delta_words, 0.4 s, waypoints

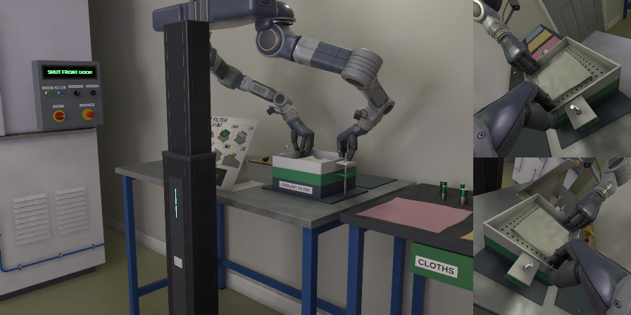R 396 284 1552, -2 100 -2, -70 0 71, 0, tips 15 40 123, 22 53 125, 3 53 125, -13 52 122, -28 51 109. L 250 286 1706, -2 100 -2, -66 0 75, 0, tips 15 -38 124, 22 -51 126, 4 -51 126, -13 -50 122, -28 -49 109. Base. Camera 1270, 0 17 99, 100 1 0

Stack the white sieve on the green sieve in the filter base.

R right 1 down 1 cw 1 open 7t500495501i500505500m500505500r500505500l500505500 L left 1 down 1 away 1 ccw 1 open 7t500505501i501494501m500495500r500494500l500495500 B500500500
